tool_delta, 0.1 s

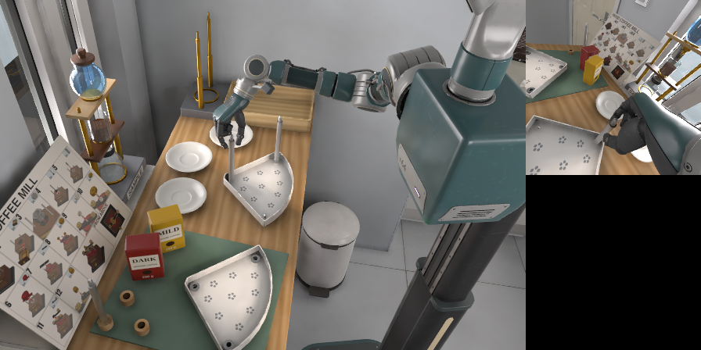R -47 826 1006, 12 96 -24, -90 0 -45, 12, tips 15 27 125, 15 66 125, 6 43 73, -10 40 64, -21 39 59. Base. Camera 993, 4 69 73, 100 -5 0

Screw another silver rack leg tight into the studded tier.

R499502498509500462499t500500500i500500500m500501501r500500501l500500500 B500500500
